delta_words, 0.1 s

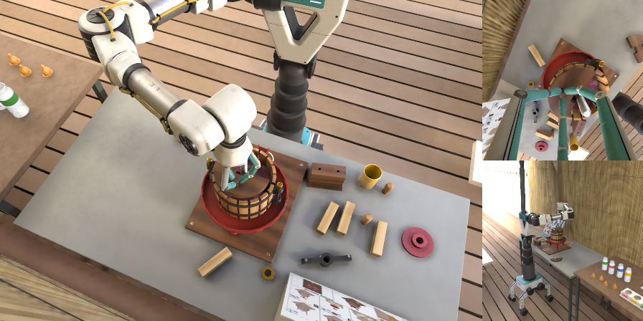R -32 798 379, -1 100 0, 38 1 92, 9, tips 0 -9 198, 8 6 199, -11 7 199. Base. Camera 1091, -2 88 48, 100 2 0

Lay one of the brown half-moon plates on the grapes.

R right 4 down 8 away 5 tipaway 1 close 1t500514495i479488490m521488491 B500500500
